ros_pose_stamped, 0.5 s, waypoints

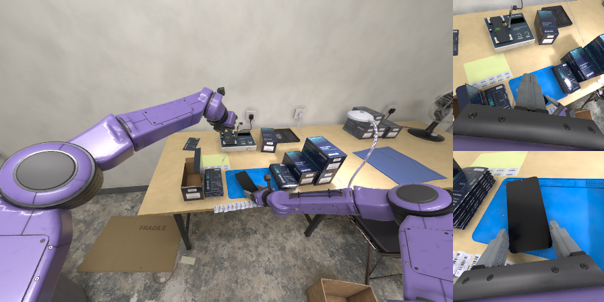R 617 -191 25, 78 29 -56, 35 -94 0, 71. L 692 -80 348, 60 -39 -70, -50 -86 4, 0. Camera 137 -9 648, 80 -8 -60, -10 -100 0
right_pose: {position: {x: 0.6171, y: -0.1912, z: 0.0248}, orientation: {x: -0.868, y: -0.158, z: -0.463, w: 0.085}}
right_gripper: {position: 0.0711}
left_pose: {position: {x: 0.6923, y: -0.0804, z: 0.3479}, orientation: {x: 0.893, y: -0.233, z: 0.365, w: 0.120}}
left_gripper: {position: 0.0000}

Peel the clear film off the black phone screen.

right_pose: {position: {x: 0.6214, y: -0.1938, z: 0.0223}, orientation: {x: -0.883, y: -0.014, z: -0.469, w: 0.004}}
right_gripper: {position: 0.0659}
left_pose: {position: {x: 0.7141, y: 0.0290, z: 0.3997}, orientation: {x: 0.915, y: -0.106, z: 0.363, w: 0.140}}
